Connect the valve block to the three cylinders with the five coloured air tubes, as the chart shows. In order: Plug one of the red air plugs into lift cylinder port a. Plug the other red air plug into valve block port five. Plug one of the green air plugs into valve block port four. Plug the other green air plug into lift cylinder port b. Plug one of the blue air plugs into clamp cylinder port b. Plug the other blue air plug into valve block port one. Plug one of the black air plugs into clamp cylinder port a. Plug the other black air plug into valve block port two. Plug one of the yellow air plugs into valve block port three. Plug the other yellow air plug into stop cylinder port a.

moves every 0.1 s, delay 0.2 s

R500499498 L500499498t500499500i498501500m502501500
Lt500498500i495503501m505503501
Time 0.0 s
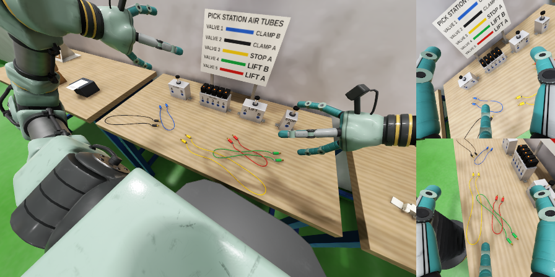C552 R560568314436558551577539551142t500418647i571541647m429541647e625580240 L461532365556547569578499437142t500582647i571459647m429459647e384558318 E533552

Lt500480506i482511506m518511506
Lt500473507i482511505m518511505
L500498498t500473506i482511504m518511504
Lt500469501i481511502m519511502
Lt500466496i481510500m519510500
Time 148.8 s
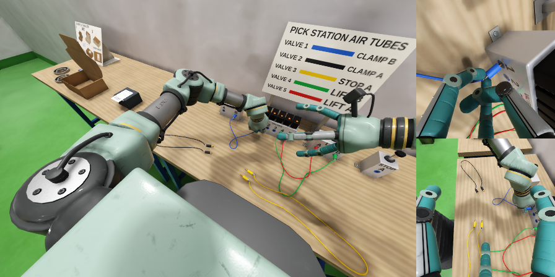C552 R560569314436558550577540551142t500418647i571541647m429541647e625581240 L566636377537588530540456580015t500472603i509497646m491497646e479558350 E533552

Lm513504493
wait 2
L501498504
L502497508501500500500
L504497510
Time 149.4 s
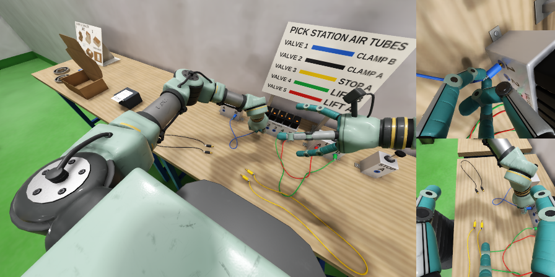C552 R560569314436558550577540551142t500418647i571541647m429541647e625581240 L566636377537588530540456581015t500472600i508497646m491497646e479558350 E533552

L505496512
L506496512501500499500
L506496512502500500500
L506496511505500506500i488509492m513510492
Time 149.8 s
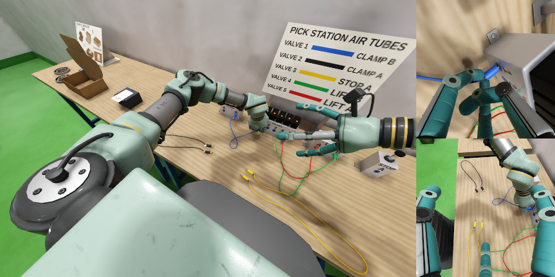C552 R560569314436558551577539551142t500418647i571541647m429541647e625581240 L567636379536588530540456580018t500472600i509493646m491492647e481558350 E533552

L506497508510500512500
L507496507513500517500m513510492
L506496507513500517500t500500501
L504497508506499507500
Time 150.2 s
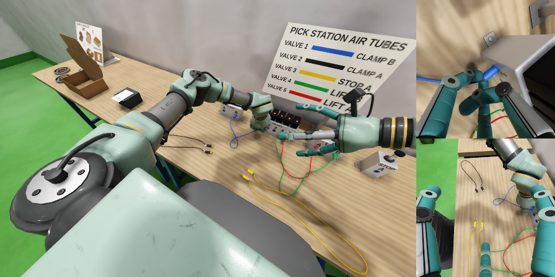C552 R560569315436558550577539551142t500418647i571541647m429541647e625581240 L568636381526590536546456577020t500472600i509490647m491490647e489556348 E533552

L501497509499499494500
L499497510492499483500
L497498510490500480500
L496498506493500485500
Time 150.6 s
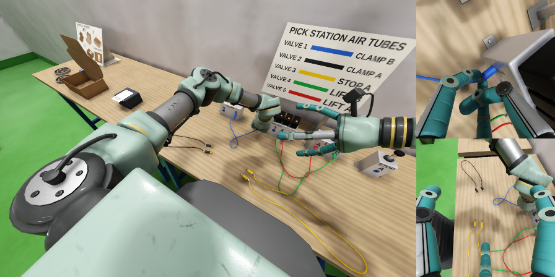C552 R560569315436558551577540551142t500418647i571541647m429541647e624581241 L568636381525590536546456577021t500472601i509489647m492490647e489556348 E533552

L496499500
L496500496
L496500493
L496500493
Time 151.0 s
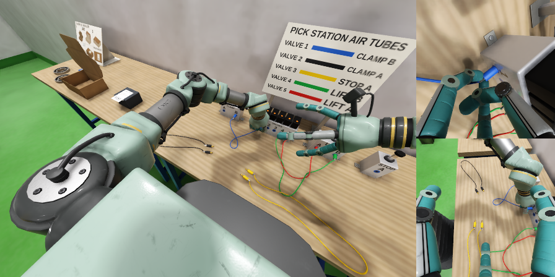C552 R560569315436558550577540551142t500418647i571541647m429541647e625581240 L568636380536588530540456580019t500472601i508492646m491492647e482559349 E533552

L496499494
L497498495t500500501
Lm513503493
Lt500500502i488501494m513501494
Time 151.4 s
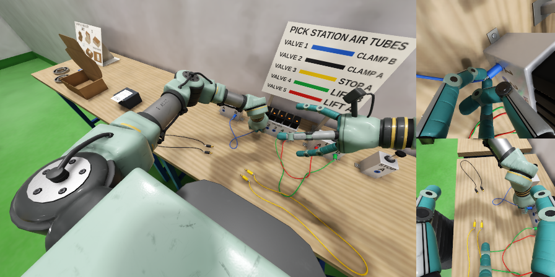C552 R560569314436558550577540551142t500418647i571541647m429541647e624581239 L566637378537588531540455580015t500472600i508499645m491498646e479559349 E533552

hold
hold
Lt500500498i505496499m495497499
Li508496499m492496499
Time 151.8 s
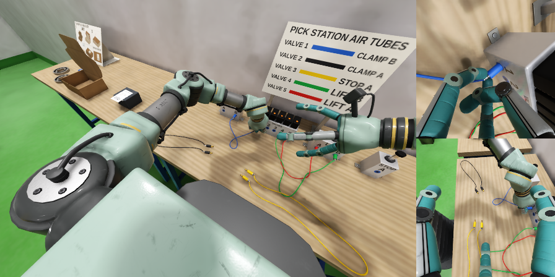C552 R560569314436558550577540551142t500418647i571541647m429541647e624581239 L566637378537588531540455580015t500472603i509500645m491499646e479559349 E533552

hold
Li508495499m492495499
Li505494502m495495501
Lt500500501i502495503m499496502
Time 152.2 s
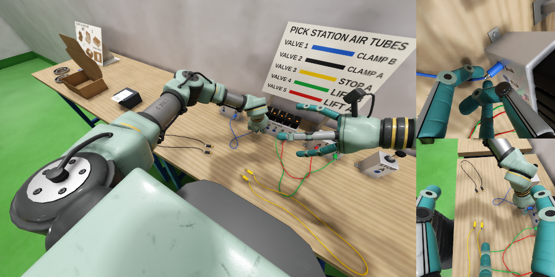C552 R560569314436558550577540551142t500418647i571541647m429541647e624581239 L566636377537588531540455580024t500472600i515496644m485495645e479558350 E533552

Li499497503
Lt500500502
hold
Lm501500500
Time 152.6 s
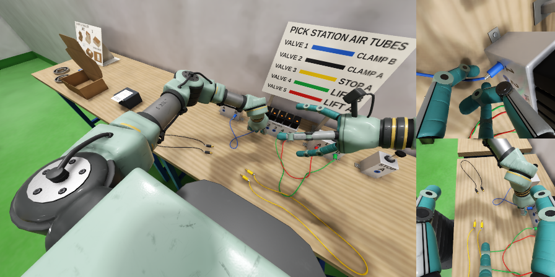C552 R560569314436558550577540551142t500418647i571541647m429541647e624581239 L566636377537588531540455580029t500472602i517491646m482491646e479558349 E533552

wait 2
L494493495501503500500i500499500
L486487490502507500500
L471481484503514501500
L457479481504519501500
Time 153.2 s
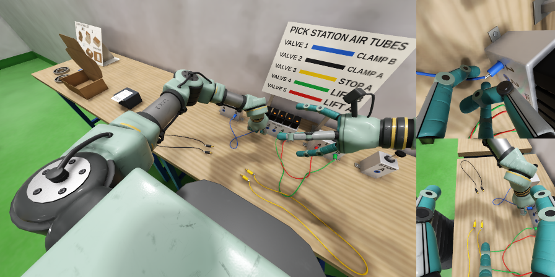C552 R560569314436558550577540551142t500418647i571541647m429541647e624581239 L565636377537588531541455579029t500472603i517491646m483491646e479558350 E533552

L446481480504522501500
L441485481504523501500
L438490483503524501500
L438492485503524501500
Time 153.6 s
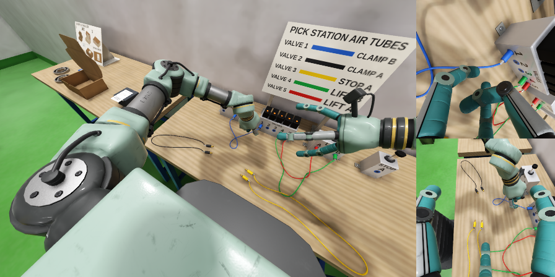C552 R560569314436558550576540551142t500418647i571541647m429541647e624581239 L552629371542587527557452567029t500472603i517490646m483491646e464552353 E533552

L437495486503524501500
L438497487503524500500
L438500487503524500500
L439502488502524499500
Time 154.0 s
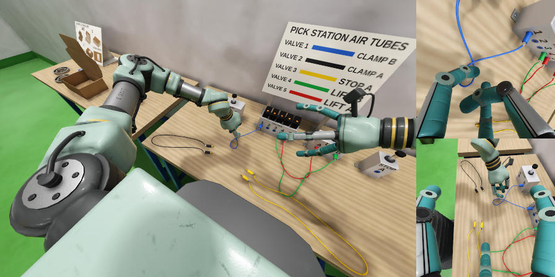C552 R560569314436558550577540551142t500418647i571541647m429541647e625581239 L531627365547586518573450546029t500472603i517490646m483491646e441549353 E533552

L441504489503524499500
L443507490503524499500
L447510490503524499500e456506480
L452514490503524499500e462512480
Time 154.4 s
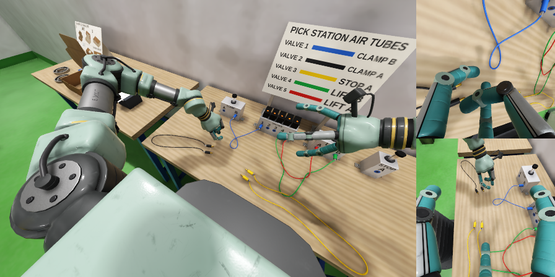C552 R560569314436558550577540551142t500418647i571541647m429541647e625581239 L511628361552585507583448522029t500472602i517490646m483491646e421547347 E533552

L461518492503522498500e474515485
L472519493503519498500
L484517496503514498500
L493514496502510499500
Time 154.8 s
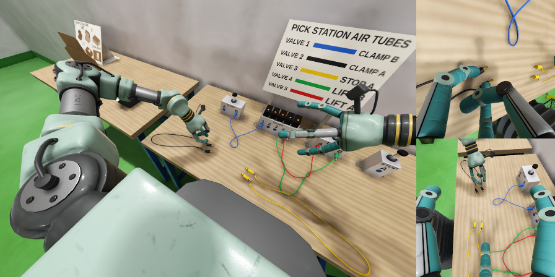C552 R560567314436558550577540551142t500418647i571541647m429541647e625580240 L495633358554584495584446496029t500472603i517490646m483491646e405548339 E533552

L499508498
hold
hold
hold
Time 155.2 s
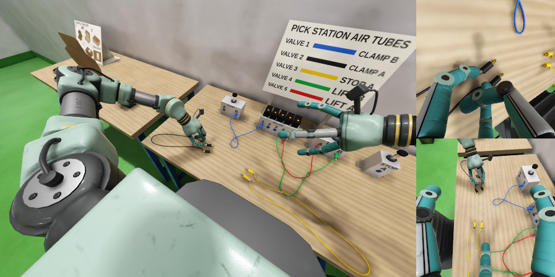C552 R560568314436558550577540551142t500418647i571541647m429541647e625580240 L493637357554584491583445488029t500472603i517490646m483491646e405551339 E533552

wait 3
L501498498
L502498498
hold
hold
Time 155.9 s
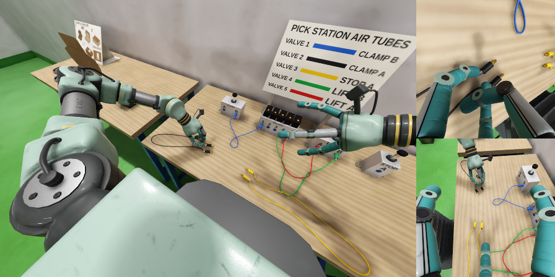C552 R560568314436558550577540551142t500418647i571541647m429541647e625580240 L493637357554584491583445488029t500472603i517490646m483491646e405551339 E533552

hold
L503502497501501500500
L507506496
L510511495501502500500
L512512495
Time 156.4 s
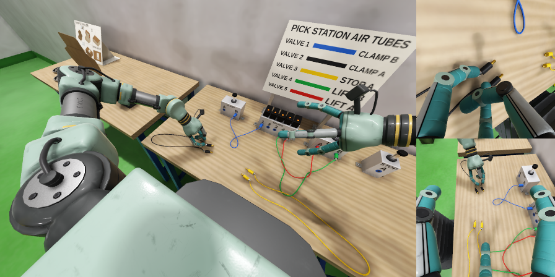C552 R560568314436558550577540551142t500418647i571541647m429541647e625580240 L494637357554584491583445487029t500472603i517490646m483491646e406551339 E533552

L510511496
L508510496
L504508498
L502506498
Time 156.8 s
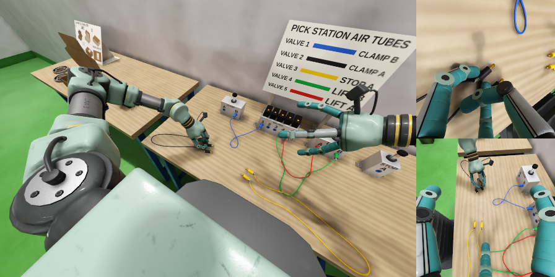C552 R560568314436558550577540551142t500418647i571541647m429541647e625580240 L497642356554584491583445486029t500472603i517490646m483491646e410553341 E533552

Li500499501m500498501
Li501497503m499495502
L501503498i501495504m499492504
Li501493504m499490504
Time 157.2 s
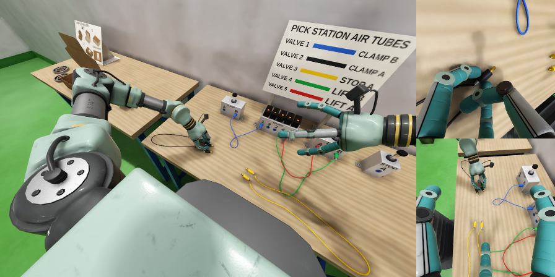C552 R560568314436558550577539551142t500418647i571541647m429541647e625580241 L498643356554584491582445486026t500472603i516493645m484493645e411554342 E533552

Li504490504m499488504
Li506488503m498487503
Li493499501m509498501
Li485506494m515504495
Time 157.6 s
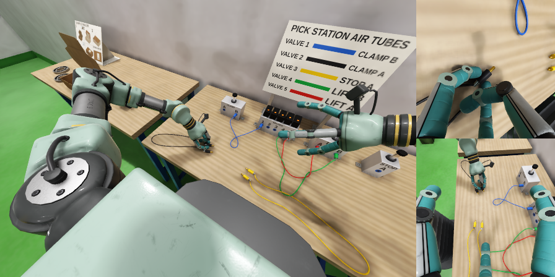C552 R560568315436558550577539551142t500418647i571541647m429541647e625580241 L498642356554584492582445486026t500472603i515491647m484491647e411554343 E533552

hold
Li489502495m510500496
Li490498497m508496498
Li491496498
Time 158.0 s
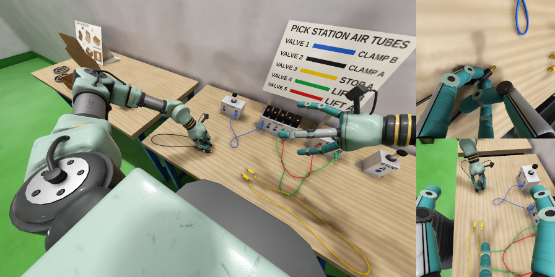C552 R560568315436558550577540551142t500418647i571541647m429541647e625580241 L498643356554584491583445486020t500472603i512496646m488496646e411554342 E533552

hold
hold
hold
hold
Li483507490m517507490
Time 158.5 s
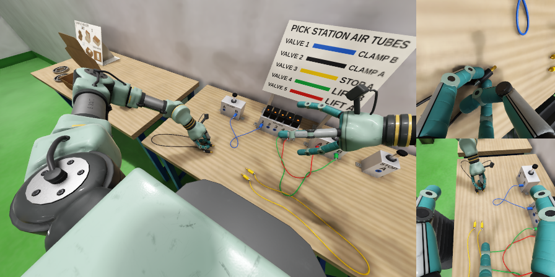C552 R560568314436558550577540551142t500418647i571541647m429541647e625580241 L498643356554584491582445486021t500472602i512495646m488495646e411554342 E533552

hold
Lt500500498
Li484502492m516502492
Li484500493
hold
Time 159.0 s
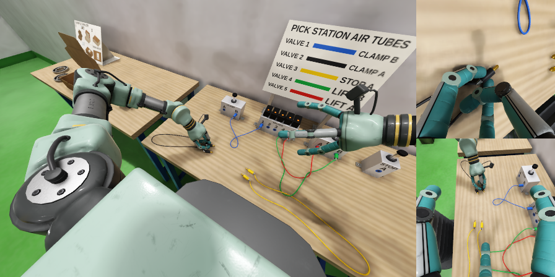C552 R560568314436559550577540551142t500418647i571541647m429541647e625580240 L498644356554584491583445486019t500472602i512500645m488500645e411554342 E533552

hold
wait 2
L500490499500497500500
L501480502499494501500
L504468509498487501500
